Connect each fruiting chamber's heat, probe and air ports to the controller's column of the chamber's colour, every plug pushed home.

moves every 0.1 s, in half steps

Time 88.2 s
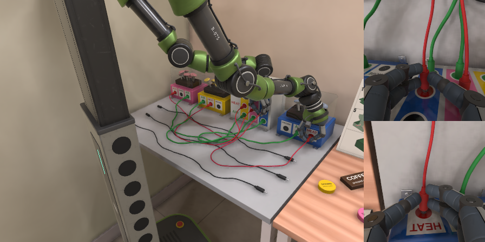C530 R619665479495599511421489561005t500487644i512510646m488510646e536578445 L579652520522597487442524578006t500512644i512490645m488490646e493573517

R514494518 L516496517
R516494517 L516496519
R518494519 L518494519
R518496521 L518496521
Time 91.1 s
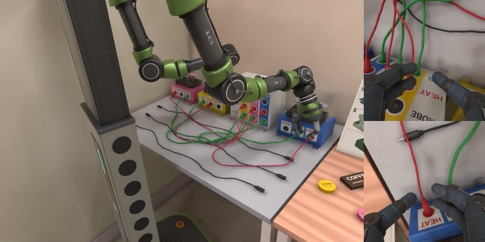C530 R610655473500599510449491585021t500481645i512518647m488519647e527582440 L544642539528596494422526557022t500520645i512482647m488482646e456587521

R470496481498546500500 L374510584501456496500
R470498481498546500500 L374512584502454498500
R470500481498546500500 L376512584500452500500
R472502483496546503500 L376514584500450502500
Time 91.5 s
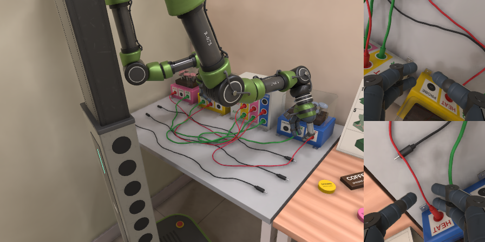C530 R606654470502600509472492596021t500481645i512518647m488519647e525583440 L524644552530595501411528536022t500520645i512482647m488482646e441589519

R472502483496546503500 L378516583501450504500
R472504483498546502500 L378516585501448504500
R472504483498546500500 L378516585501448506500
R472506481498546500500 L380516585499448506500
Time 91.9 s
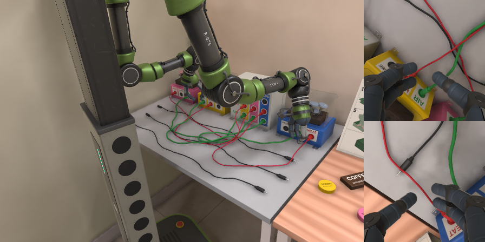C530 R601655468503600507497493600021t500481645i512518647m488519647e525583439 L505647566527596509404527510022t500520645i512481647m488482646e433588514

R474508483498546500500 L378518583500448508500
R474512483498544500500 L380522585498448509500
R475514485498544500500 L378524585498450511500
R475516485498546500500 L381526587496450511500
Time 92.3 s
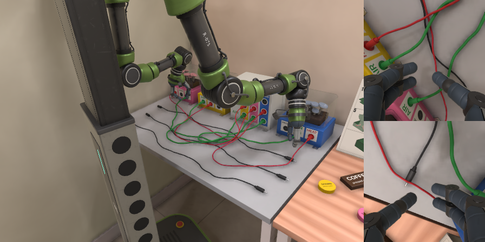C530 R598657465505600506519494598021t500481645i512518647m488519647e524583438 L488650578521597513404523485022t500520645i512481647m488482646e434588511

R477520484498546500500 L381528587496452513500
R478526484500546500500 L383534586493452514500
R479530488500546500500 L382540584491454514500
R484532489500544500500 L388548581486456513500
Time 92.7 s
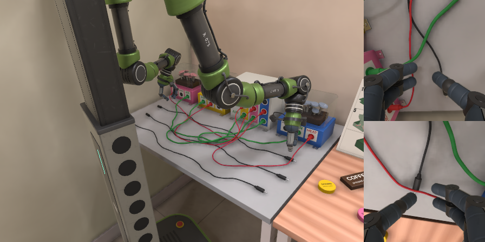C530 R594661463506600503546494589021t500481645i512518647m488519647e524584438 L467655594510598514411515457022t500520645i512481647m488482646e440588516

R486534493498542500500 L397554575484458513500
R491532496498534500500 L420560561484464511500
R495526497498528502500 L445558541485472509500
R497518496 L470542522
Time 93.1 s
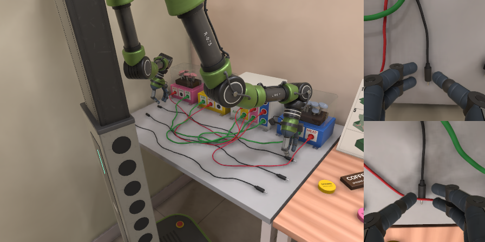C530 R593666462507600501563495578021t500481645i512518647m488519647e527583438 L453665604502600507421506438022t500520645i512481647m488482646e444588530

hold
hold
hold
hold
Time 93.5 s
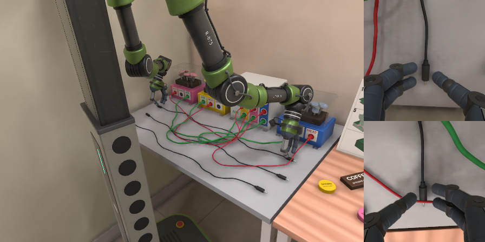C530 R593668462506600501566496575021t500481645i512518647m488519647e528582439 L451668605501600505424504436022t500520645i512481647m488482646e444587534

hold
R493504507498500500500 L500512498500500502500
R488512513 L499526496
R488522511 L499532496
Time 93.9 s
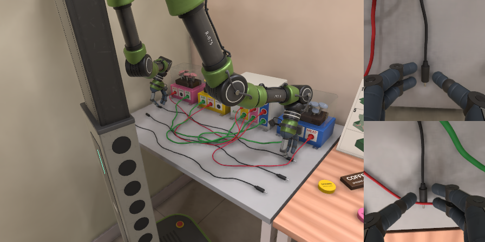C530 R592668463505600500566496575021t500481645i512518647m488519647e528582439 L451669605500600505423503436022t500520645i512481647m488482646e445587534

R491530506 L499530496
R496524499 L500520498
R501516496
R508506488
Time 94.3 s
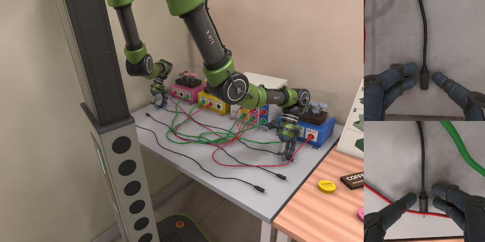C530 R591672463505600500566497575021t500481645i512518647m488519647e529581440 L451673605500600505424503436022t500520645i512481647m488482646e445587535

R511502486 Lt500500501
R510502488
R505504495 Lt500500501
hold
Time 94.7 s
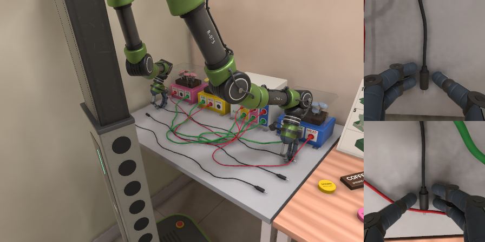C530 R593673462505600500566497575021t500481645i512518647m488519647e531581440 L451673605500600505423503436021t500520645i512481647m488482646e445587535

Rt500500501
hold
hold
Rt500504500i500495500m500495500 Lt500496500i500505500m500504500
Rt500505500
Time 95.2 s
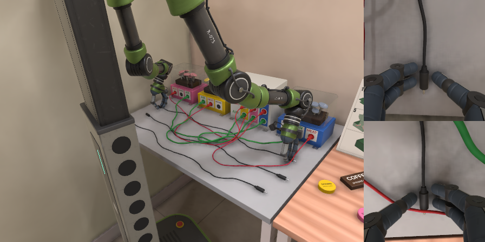C530 R593673461505600499566497575018t500482645i512517647m488517647e531581440 L451673605499600504423502436019t500519645i512483647m488483646e445587536

Ri500495500m500495500 Lt500495500i500505500m500504500
Rt500505500i500495500m500495500 L500504500t500495500i500505500m500505500
Rt500502499i500498499m500499499
Rt500509497i500493498m500493498 Lt500499500i500501500m500500501
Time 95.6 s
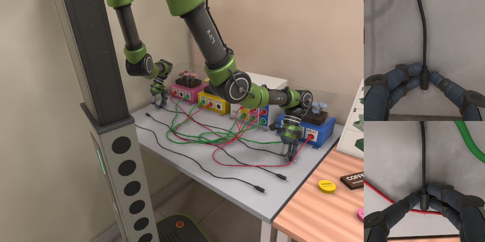C530 R593673461505600499566497575010t500485645i512512646m488513646e531581440 L451673605499600504423502436011t500515645i512488647m488488647e445587535

Rt500517493i500487495m500487495 Lt500494497i500505498m500504498
Rt500521490i500483493m500483493 Lt500486493i500511495m500510495
Lt500479489i500517492m500516492
Lt500481491m500515493
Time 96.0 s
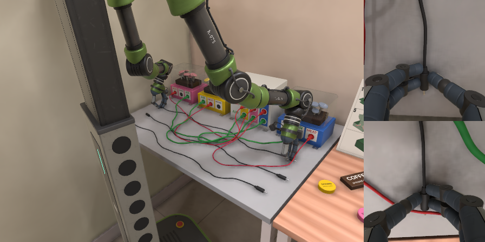C530 R593673462505600500566497575005t500488644i512510646m488512646e531581440 L452673605500600505423503436006t500512643i512490645m488489646e445587536

Li500515493
hold
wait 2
R485496509 L500486498
R474486522502498500500 L500470500500502500500
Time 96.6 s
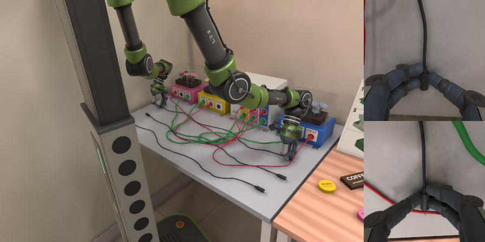C530 R592673462505600500566497575005t500489644i512511646m488512646e530581440 L452672605500600505423503436006t500512643i512490645m488489646e445587535

R469462529505494493500 L502456502500512500500
R471436528509490486500 L503452504500522498500
R479424527511478484500 L505454503502534498500
R487420529511466482500 L507458503502542498500
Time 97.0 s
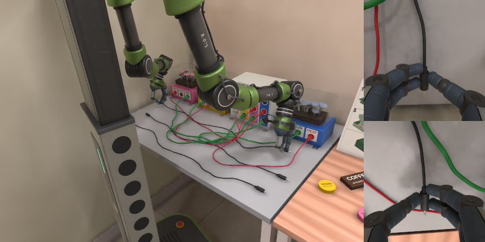C530 R588664467512599505560489579005t500489644i512511646m488512646e521585437 L452665606501600505416504446006t500512643i512490645m488489646e444587532

R491426534509456484500 L509462506502548498500
R492434540506452487500 L514468507500550498500
R489442547502450491500 L516472509500550498500
R485448550499450496500 L516476509502548498500
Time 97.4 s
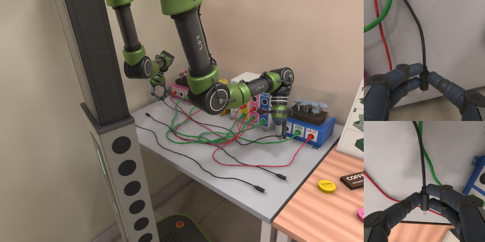C530 R587653474517598511536483592005t500489644i512511646m488512646e514586435 L455660607504600504405505470006t500512643i512490645m488489646e444588529

R484450552498448498500 L518478511502548498500
R484452552496448499500 L518482511502550498500
R482456553494448501500 L520484510502550498500
R482458554494448501500 L520486510502550498500
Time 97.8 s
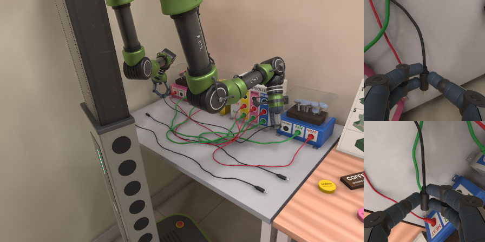C530 R584646483513598513509486599005t500489644i512511646m488512646e513586436 L458658609506600503400506497006t500512643i512490645m488489646e444588527

R483460556493450504500 L522488510502548498500
R481460559493450505500 L523490512502548498500
R479464561493450507500 L523490512502548498500
R478466563493448507500 L523492512502550498500
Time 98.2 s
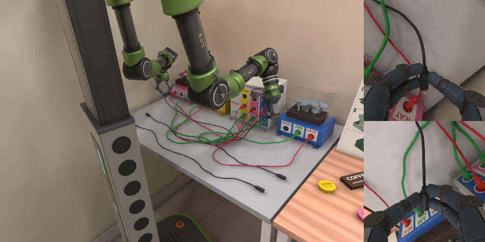C530 R582640493507599512481489598005t500489644i512511646m488512646e514586440 L462656611508600502403507523006t500512643i512490645m488489646e444588526

R474470566493448507500 L525494511502550498500
R472474567495448507500 L525496511501550496500
R470480567497450505500 L527500511501550496500
R467486568500450502500 L527504511502550498500
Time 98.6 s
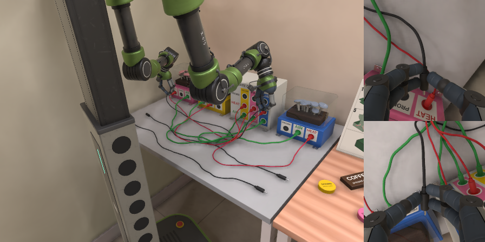C530 R577636504500600510455491589005t500489644i512511646m488512646e515584446 L466656614510599499413509549006t500512643i512490645m488489646e443588525

R461492569502448500500 L529508511502548498500
R457496570504448499500 L528514509502548498500
R453500572504450499500 L528520509502546498500
R451506573504454499500 L528528507502542498500
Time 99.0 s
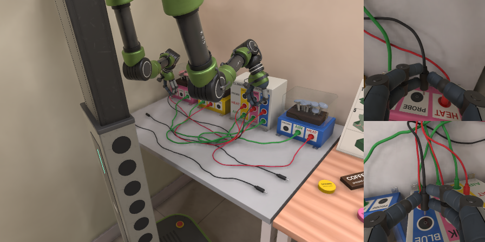C530 R570636515497599511432490573005t500489644i512511646m488512646e514584449 L470659615510599497429509570006t500512643i512490645m488489646e444588526

R458512567502468500500 L528534509500528498500
R470518557 L524536509500516498500
R483514538 L518528507
L509516502
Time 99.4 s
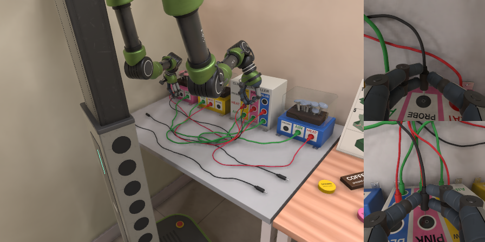C530 R566638524496599511425490565005t500489644i512511646m488512646e513582453 L474664617511599496437510577006t500512643i512490645m488489646e445588528

hold
hold
hold
hold
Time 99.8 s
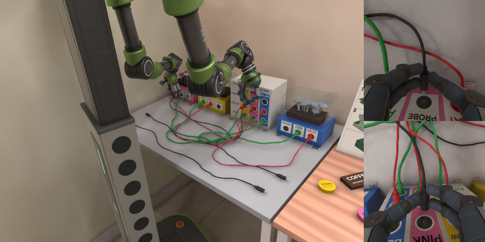C530 R566638525496599511425490565005t500489644i512511646m488512646e513582454 L475664617511599496437510577006t500512643i512490645m488489646e445588529

hold
L500498498
L499498496
R499498496
hold
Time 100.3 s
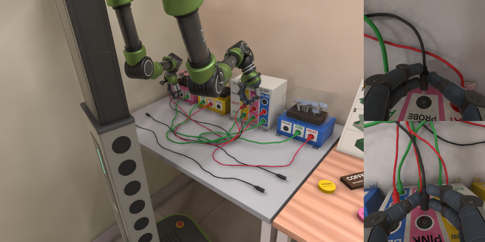C530 R566638525496599511425490565005t500489644i512511646m488512646e513582454 L475665617511599496437510577006t500512643i512490645m488489646e445588528

hold
hold
hold
R507500503 L507498505
R512498508 L513498512
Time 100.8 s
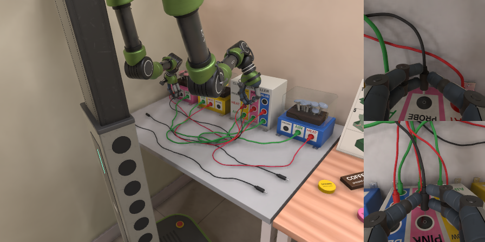C530 R566638525496599511425490565005t500489644i512511646m488512646e513582454 L475665617511599496437510577006t500512643i512490645m488489646e445588529

R516498511502500500500 L517498515
R517498513 L517498515500498500500
R514500511 L514498511
R513498512 L513496512
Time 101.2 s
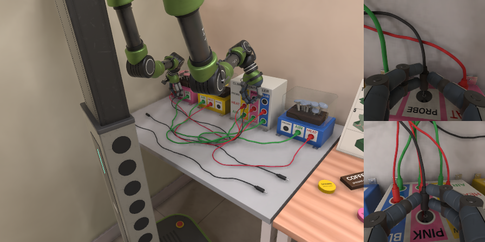C530 R569639527496599511425490565005t500489644i512511646m488512646e515581456 L477665620511599496436510576006t500512643i512490645m488489646e447587532

R510496510 L510496510
R510496508 L510494508
R512496510 L512494510
R513496512 L513494512
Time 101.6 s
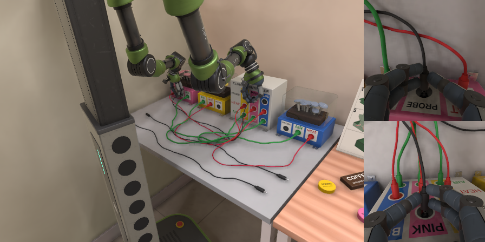C530 R570638529496599511425490565005t500489644i512511646m488512646e517580458 L479664621511599496436510576006t500512643i512490645m488489646e448587534

R514496511 L515496513
R515496513 L515496513504500497500
R517496515 L517496515
R517498515 L517498515
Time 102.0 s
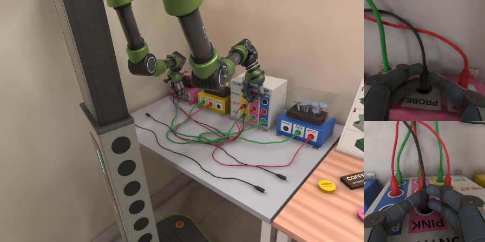C530 R571638530496599511425490565005t500489644i512511646m488511646e518579460 L480664622511599496436510576006t500512643i512490645m488489646e449587536

R515498515 L517498515
R517498515504500497500 L517498515
L518498517
L517498515
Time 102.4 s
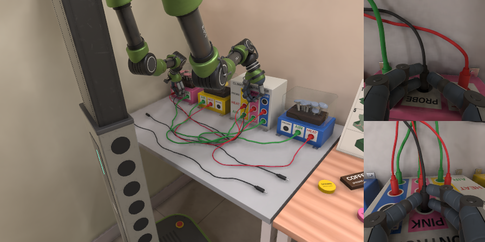C530 R571638530496599511424490565005t500489644i512511646m488512646e519578461 L480664622511599496436510576006t500512643i512490645m488489646e450586537

R510500508 L510498508
R502500502502500500500 L502498502500502500500
R500500498 L500498498
R497500496 L497498496
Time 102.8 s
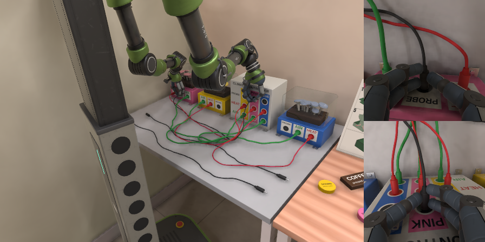C530 R571638530496599511424489565005t500489644i512511646m488512646e518579460 L480664622511599496436510576006t500512643i512490645m488489646e449586536

hold
R499500496 L499498496
hold
hold
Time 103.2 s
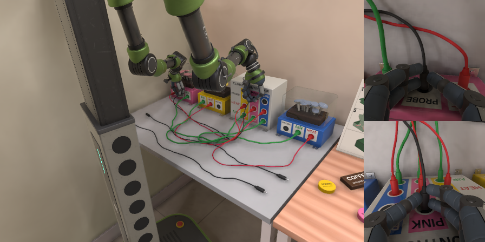C530 R571638530496599512424489565005t500489644i512511646m488512646e517579459 L480664622511599496436510577006t500512643i512490645m488489645e449587535

Li500515494m500514494
R501496496500498500500t500512494i500490495m500489495 L500494498t500488495i500509496m500509496
R504482487t500501499i500500498m500499498 L497480496t500499500i500499499m500500499
R506468470500500500500t500493501i500507500m500506500 L488464492500498500500t500507502i500493501m500493501
R518462437500510500500t500491502i500507501m500507501 L473452477500492502500t500508502i500491501m500492501
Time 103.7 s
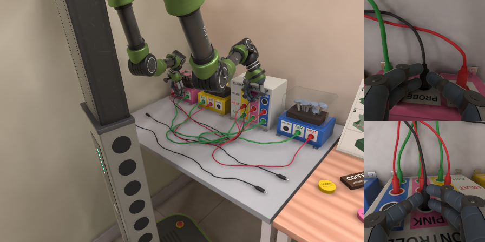C530 R572636529496599512424489564006t500489643i512512645m488512645e517580458 L480662622511599496436510576006t500512643i512489645m488488645e448587534

R528472405500522500500 L455454458500482502500
R534488383498536500500 L444464446500470502500i500496501
R532502375498544500500i500501500m500501500 L440476443500462502500i500499500m500499500
R527512377498550500500 L442486444498456502500
